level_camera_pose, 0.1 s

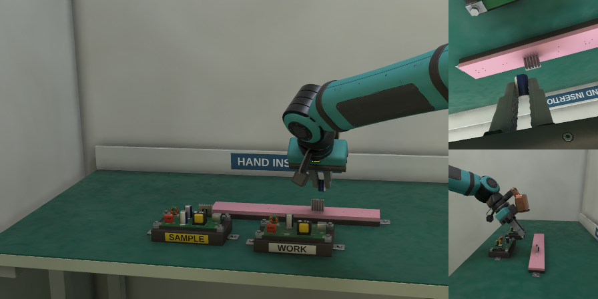R 193 384 1274, 18 76 63, -96 0 29, 14. Camera 491, -1 24 97, 100 2 0
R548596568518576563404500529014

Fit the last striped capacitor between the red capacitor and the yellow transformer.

R541596561541576551423500563000
